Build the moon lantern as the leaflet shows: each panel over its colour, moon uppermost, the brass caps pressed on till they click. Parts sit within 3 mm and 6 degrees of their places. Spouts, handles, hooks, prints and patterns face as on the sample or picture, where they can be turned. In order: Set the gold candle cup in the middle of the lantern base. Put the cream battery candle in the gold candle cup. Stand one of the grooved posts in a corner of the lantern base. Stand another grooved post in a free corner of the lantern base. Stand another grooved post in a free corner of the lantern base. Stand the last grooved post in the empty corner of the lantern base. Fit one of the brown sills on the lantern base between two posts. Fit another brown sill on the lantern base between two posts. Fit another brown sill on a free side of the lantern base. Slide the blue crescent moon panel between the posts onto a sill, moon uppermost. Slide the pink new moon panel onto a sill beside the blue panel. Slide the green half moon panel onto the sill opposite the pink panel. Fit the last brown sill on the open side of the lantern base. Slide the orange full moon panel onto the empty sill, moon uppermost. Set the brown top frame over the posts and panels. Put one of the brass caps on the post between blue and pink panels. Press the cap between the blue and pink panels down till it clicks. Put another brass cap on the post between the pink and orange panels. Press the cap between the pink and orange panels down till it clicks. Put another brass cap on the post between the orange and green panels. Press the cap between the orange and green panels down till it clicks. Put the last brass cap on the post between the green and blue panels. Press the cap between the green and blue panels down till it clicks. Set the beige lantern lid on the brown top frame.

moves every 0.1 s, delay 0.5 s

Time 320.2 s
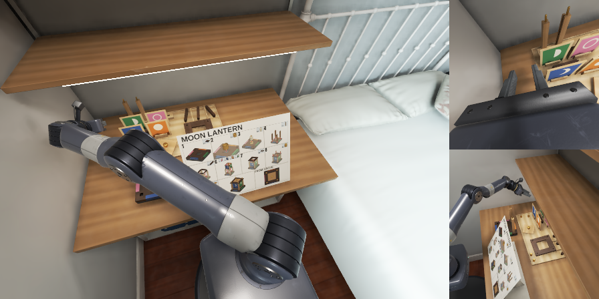C553 R370641393482559578597496525034e453585309

B523489500
B535483500
B541481500
B539482500
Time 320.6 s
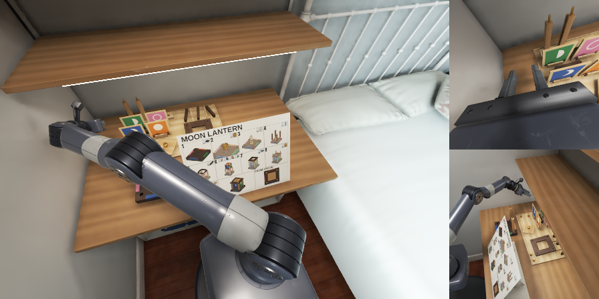C553 R369641393481559579596496526034e453586310

B529487500
B514494500
hold
hold
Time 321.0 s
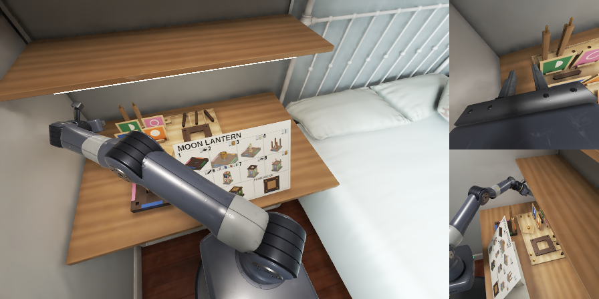C553 R369641393481559579596496526034e453585307

hold
hold
hold
hold
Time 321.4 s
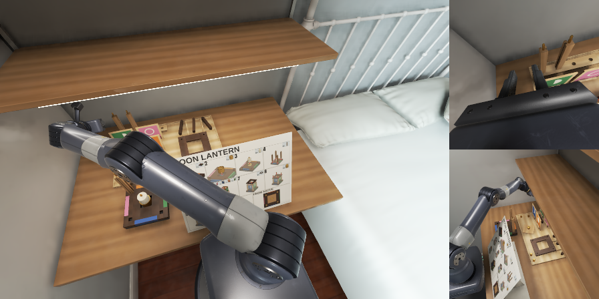C553 R369641393481559579596496526034e453586309

R508499504
R515499510499499501500
R523499516498498502500
R526501517497498502500
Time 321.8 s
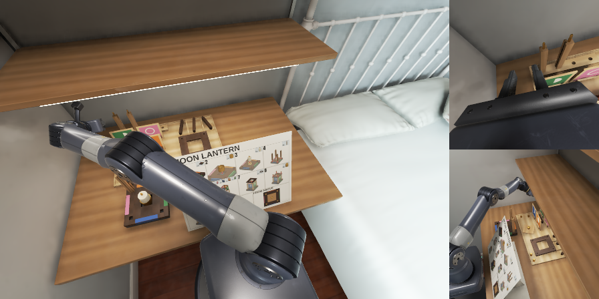C553 R369641393481559579596496526034e453586310

R524500514497499501500
R518500510
R510499504499500501500
hold
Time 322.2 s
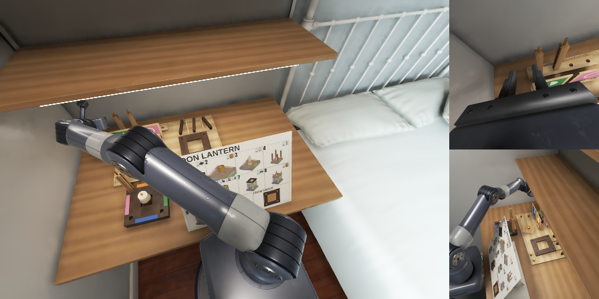C553 R373641396480559578596497527034e455583311

R502498499500500500500
R501499500
hold
R501500500
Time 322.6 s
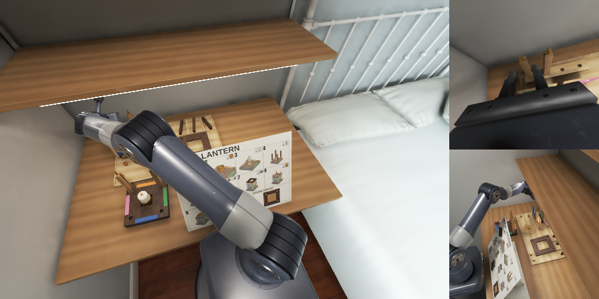C553 R382642402478562576596500529034e460575315

R499503504
R496507511500501500500
R494512517
R494513519
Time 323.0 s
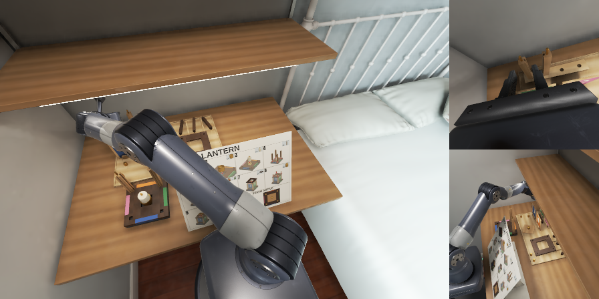C553 R382642402477562575596500529034e461575315

R496512516
R497508511
R499504506
hold
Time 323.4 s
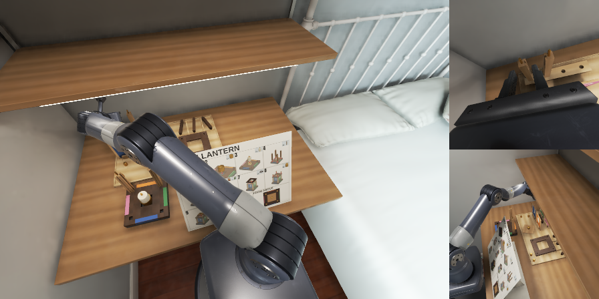C553 R380644406478562575596500528034e460578316

hold
R501498499501501501466
hold
R501499499500500500500
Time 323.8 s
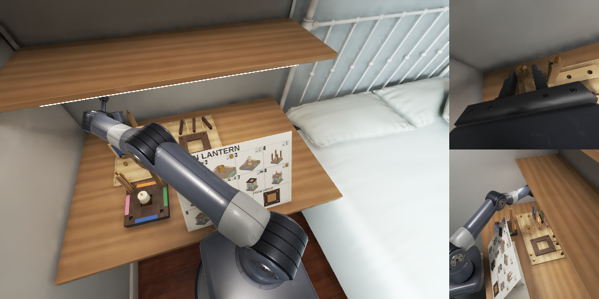C553 R378650412478562575596500528034e458590320

hold
hold
hold
hold
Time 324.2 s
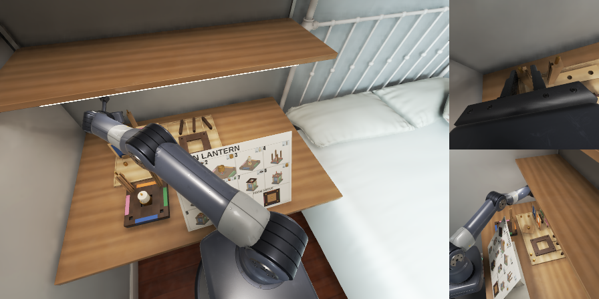C553 R378650412479561576596500527025e458591321

hold
R501490500
R501481499
R499476497500499503500
R496478492500497507500
R492483481499496510500
R488488469498495511500
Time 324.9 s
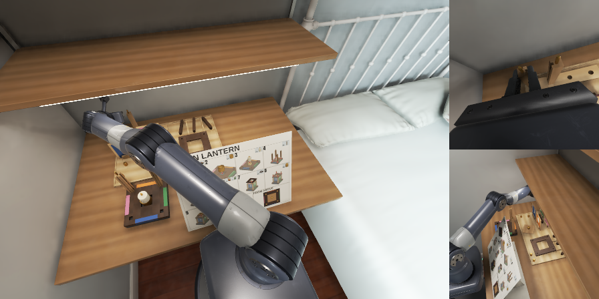C553 R378650412478561576596500527017e458591321

R489495457497496509500
R493499449497498506500
R502501447497500502500
R509502447497501499500
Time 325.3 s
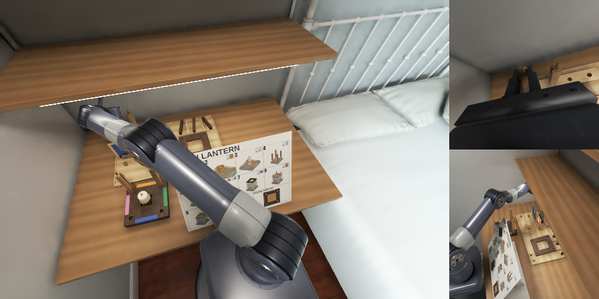C553 R377642411474560575596505529017e459584320

R515502448497502498500
R518502449498503497500
R521502448498503496500
R522501451499503496500
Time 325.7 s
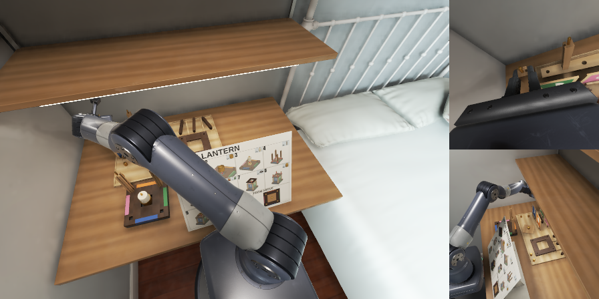C553 R372639393462559572592518534017e461571311

R524500451500503496500
R525500452500503496500
R527500451500503497500
R527500453500503497500
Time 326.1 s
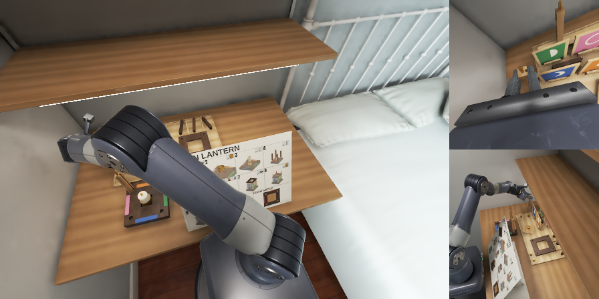C553 R377640370465562570594518531017e463560300

R527500454500503496500
R528501455501503496500
R531501456502502496500
R533501458502501496500
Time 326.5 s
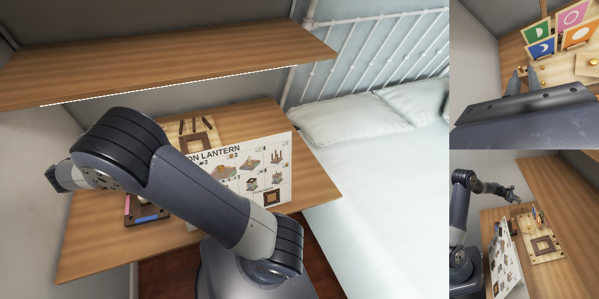C553 R387641349471564571595513527017e467551288

R533501463503500496500
R531501469503499497500
R524501479503499498500
R518501486502499498500
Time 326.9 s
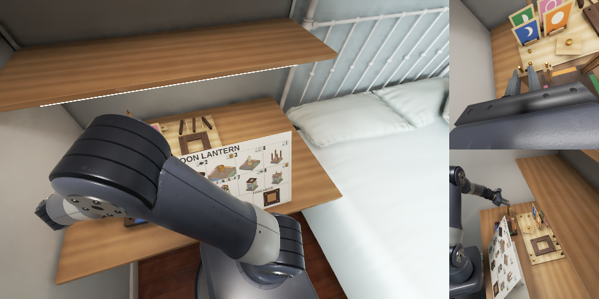C553 R397641331476565573597509524017e472545278

R509500493501500498500
hold
R501500501500500500500
hold
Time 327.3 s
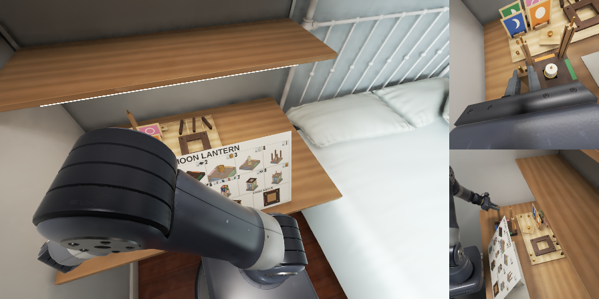C552 R410642313480562575597503524017e478541269

hold
hold
hold
R500500500
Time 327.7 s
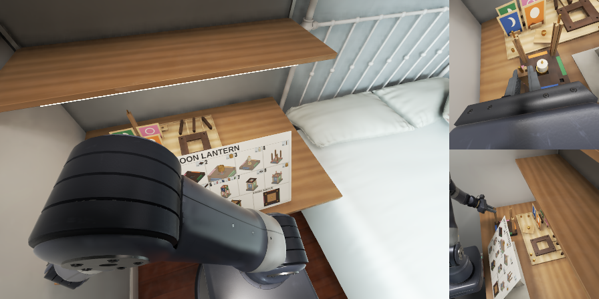C552 R417642308481561577597499525017e479540267

hold
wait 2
R497503500501501500500
R493506499501502500500
R495507499
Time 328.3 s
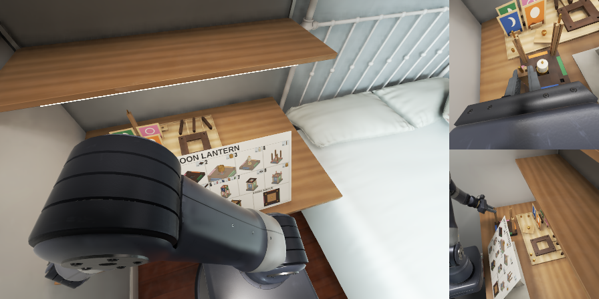C552 R416642308481561577597500525017e479540267

R499505500
R501505501
R501505501
R501503500
hold
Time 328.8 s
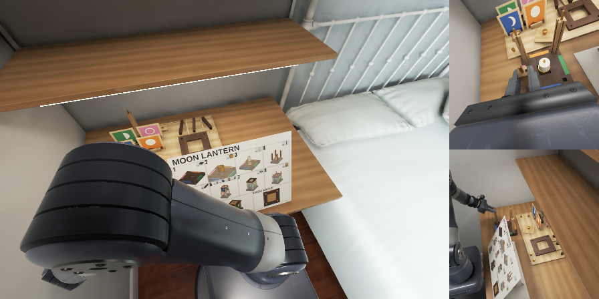C552 R414644307482560578597499523017e476542266

hold
R501505501
R501508501
R501510502
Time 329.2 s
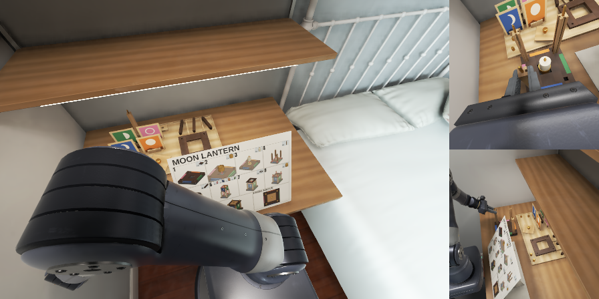C552 R414646308482560578597499523017e475543266

R500511502
hold
hold
R501503501
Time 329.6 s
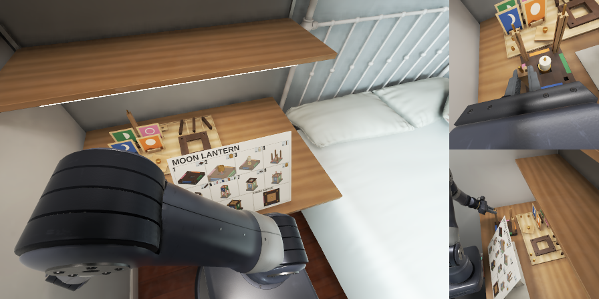C552 R414647307482560578597499523017e474543266

R501500500500500501513
hold
hold
hold
hold
